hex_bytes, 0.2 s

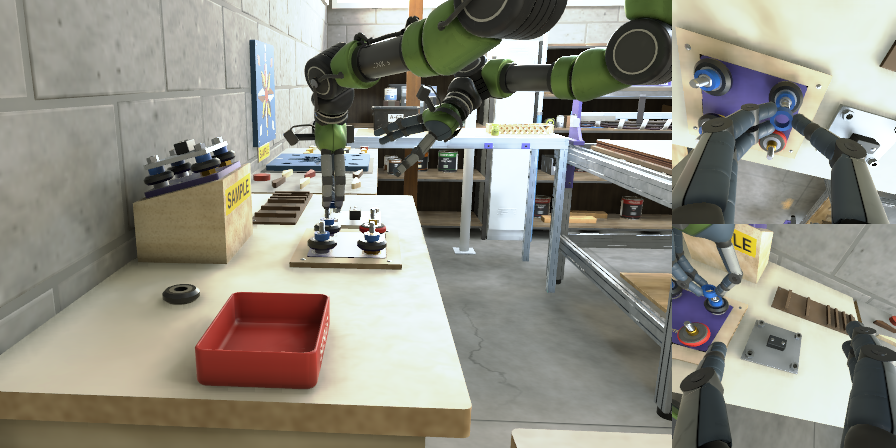R 113 140 1186, -84 53 7, -16 -37 91, 126, tips 0 -75 146, 12 75 147, -12 74 147. L -9 209 1046, 1 100 -4, -11 4 99, 16, tips 0 16 145, 12 -16 146, -12 -17 147. Base. Camera 291, 0 24 97, 100 0 0

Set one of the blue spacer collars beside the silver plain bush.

80080080080080080000080080080080080080080080080080B80F8B3800800800FD6800800800800800800800800800800800800
